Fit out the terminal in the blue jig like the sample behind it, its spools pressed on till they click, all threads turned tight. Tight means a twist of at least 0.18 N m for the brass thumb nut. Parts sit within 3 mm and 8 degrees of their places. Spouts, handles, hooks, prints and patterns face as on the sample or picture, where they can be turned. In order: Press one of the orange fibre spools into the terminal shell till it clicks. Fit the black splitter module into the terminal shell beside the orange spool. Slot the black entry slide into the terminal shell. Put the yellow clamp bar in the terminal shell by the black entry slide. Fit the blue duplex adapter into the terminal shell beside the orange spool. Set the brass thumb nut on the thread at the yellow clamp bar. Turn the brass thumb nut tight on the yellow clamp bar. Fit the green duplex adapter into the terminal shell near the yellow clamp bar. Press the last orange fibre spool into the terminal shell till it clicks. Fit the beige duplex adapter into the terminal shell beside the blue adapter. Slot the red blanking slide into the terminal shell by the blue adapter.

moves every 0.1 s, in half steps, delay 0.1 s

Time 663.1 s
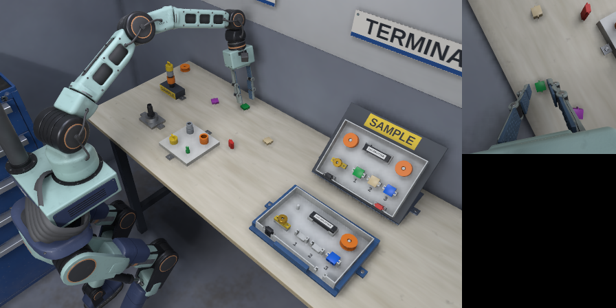C544 R512715550515596476415500447042e431631517

R500524500
R500520500
R500514500
hold
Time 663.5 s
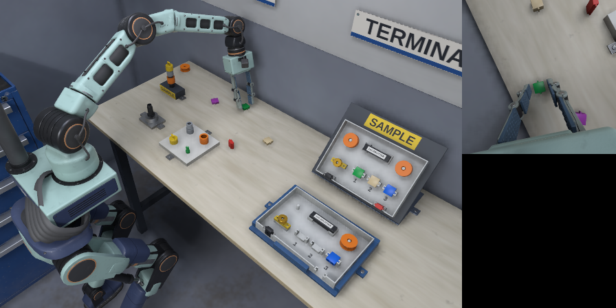C544 R512720550516596476417500445042e431633518

hold
R500500500500498500460
R500500500500500500460
R500500502500500500460
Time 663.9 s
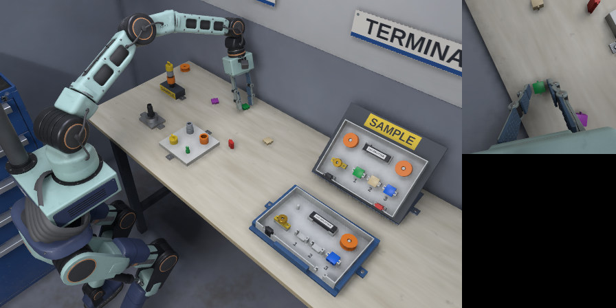C544 R512721550516596476417500444041e431633518

hold
hold
hold
hold
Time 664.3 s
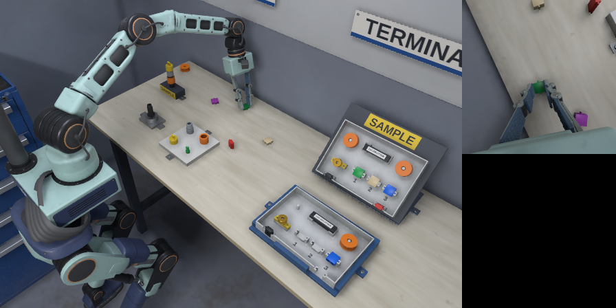C544 R512721550516596476417500444026e431633518

hold
R500484498
R499464496
R503438485
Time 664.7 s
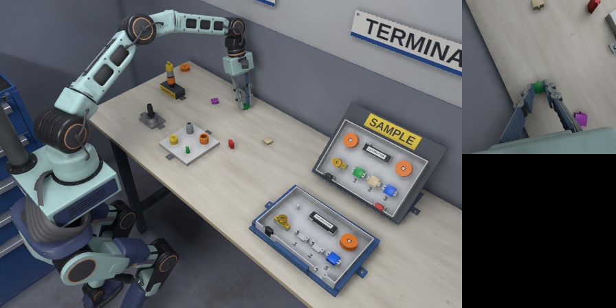C544 R512720550516596476417500444026e431632518

R509424468500498500500
R513436437498496500500
R518460409498496500500
R524484394500496500500
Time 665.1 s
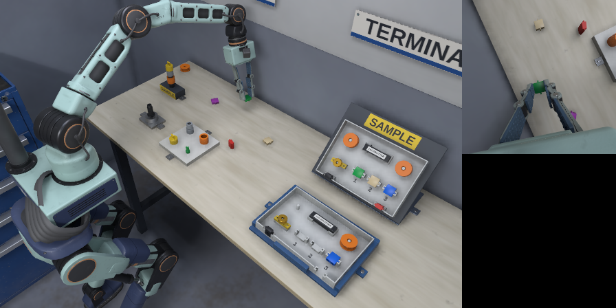C544 R514706543516596476418500443026e429623513

R523496392500496500500
R524500394
R525500392498496500500
R523500392500496500500
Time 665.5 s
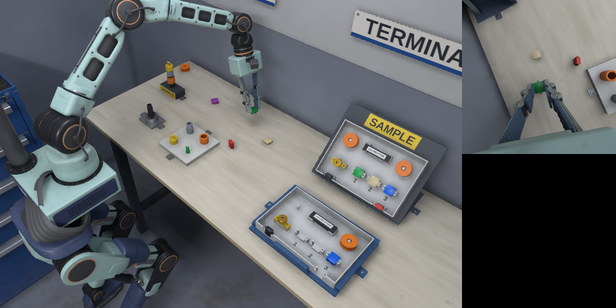C544 R519704519517596477419500441026e429613504

R523500390500496500500
R524500394500496500500
R524500394
R525500390498496500500
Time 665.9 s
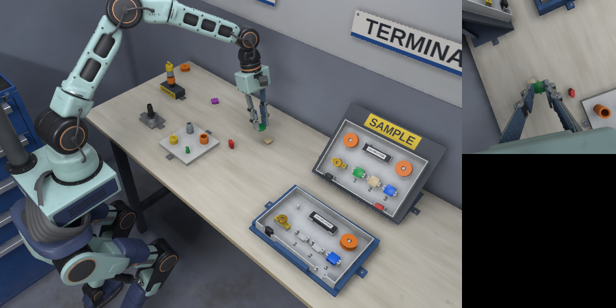C544 R524704496518596478421500438026e431607495

R523500390
R524498394500496500500
R524500394
R523500392500496498500
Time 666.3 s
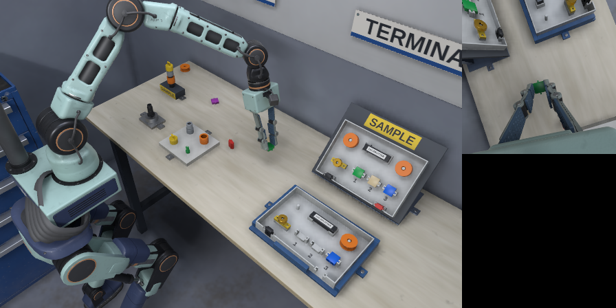C544 R530704472518596478423499436026e435605485

R524500394500496498500
R523498392500496500500
R525500392498496500500
R526500394
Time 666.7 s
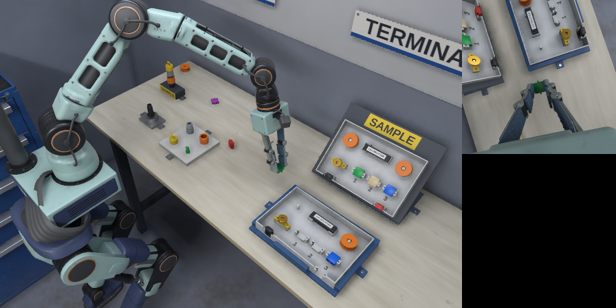C544 R535704448519596479425500434026e441604474

R523500392500496498500
R523500392
R523500392500496500500
R523504392500496500500
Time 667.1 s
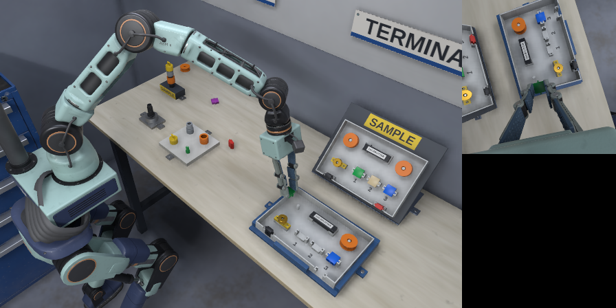C544 R540704425520596479427500432026e447607463

R523508398500496498500
R518522418
R515536445498498498500
R507536472
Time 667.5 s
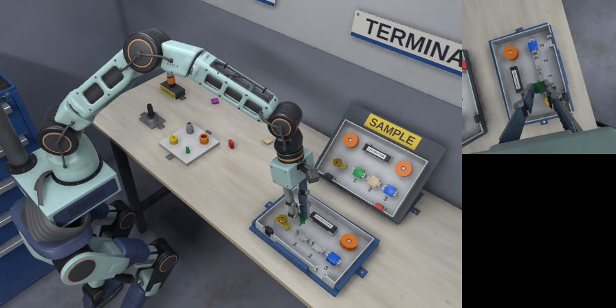C544 R545707403520596480429500430026e454613450

R503526491
R500514500500500500500
hold
hold
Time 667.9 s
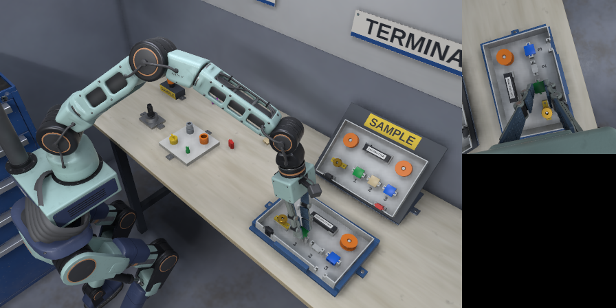C544 R546713399520596479429500429026e456616448

hold
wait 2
R502502502500502500500
R502504502
R502504500
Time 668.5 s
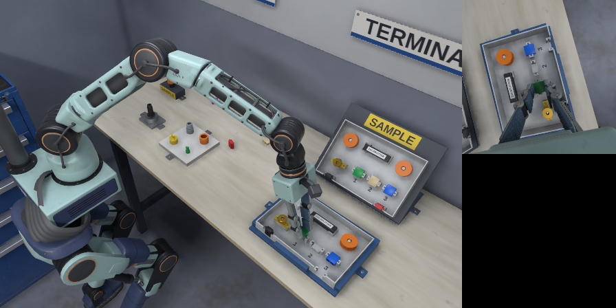C544 R546713400520596479429500430026e457617448

R502506498
R502508498
R502512500
R500514500
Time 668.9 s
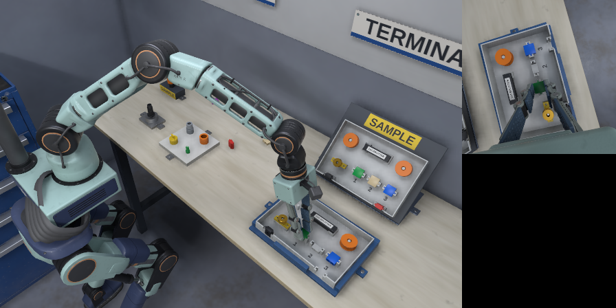C544 R547714399520596479428500430026e457617448

R498518500
R498520500
R500516500
hold
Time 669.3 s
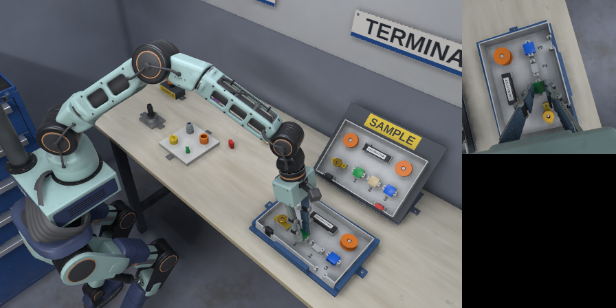C544 R547716399521596479428500430026e458618448

hold
R500506500
R500502500500500500510
R500500500500500500508
hold
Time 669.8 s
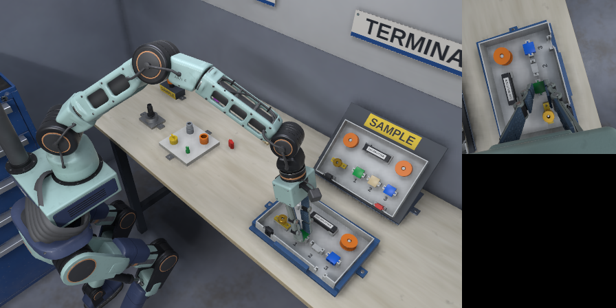C544 R547716399520596479428500430029e458618448

hold
R498498500
R498486500
R499470504500498500526
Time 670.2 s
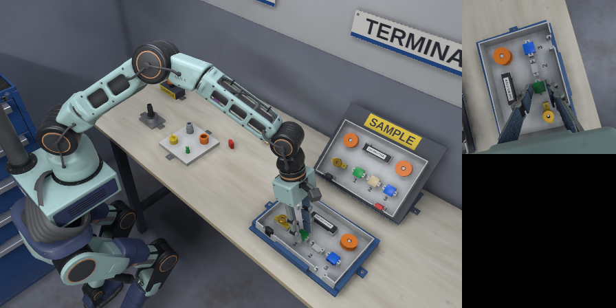C544 R547716399520596479428500430034e458618448

R490450524500492502500
R480442546501486504500
R466460573501480506500
R459484591501478506500
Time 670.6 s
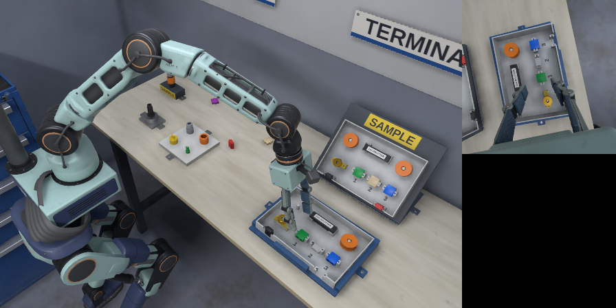C544 R543705407520596481434499425060e453612451

R457496599501478506500
R455500601503476506500
R456500597503476506500
R456500597501478506500
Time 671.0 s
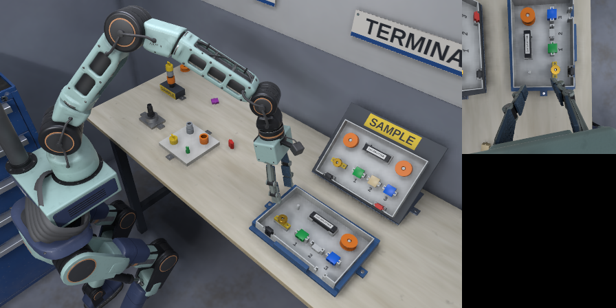C544 R534705428520597486449498414060e443602458

R455500601503478504500
R456502597503476504500
R456500597503476504500
R457500599503478506500
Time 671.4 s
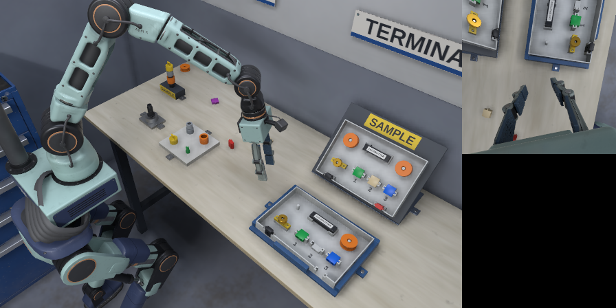C544 R524705450520597490465498406060e433596464

R455500599503478504500
R456502597503478504500
R455500601503476504500
R456500597500476502500
